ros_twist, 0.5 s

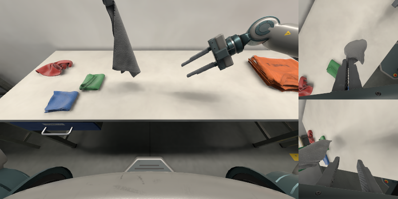R 544 -185 992, 9 76 -65, -47 -54 -70, 49. L 587 137 1231, 21 0 -98, -74 -65 -16, 4. Base. Head 0 52. Camera 130 -1 1288, 61 0 -79, 0 -100 0

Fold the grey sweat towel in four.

right_twist: {linear: {x: 0.020, y: 0.027, z: 0.014}, angular: {x: 0.08, y: 0.25, z: -0.33}}
right_gripper: {position: 0.049}
left_twist: {linear: {x: 0.026, y: -0.004, z: 0.000}, angular: {x: -0.13, y: -0.01, z: 0.59}}
left_gripper: {position: 0.000}
cmd_vel: {linear: {x: 0.000, y: 0.000}, angular: {z: 0.000}}
head: {pan: 0.00, tilt: 0.00}
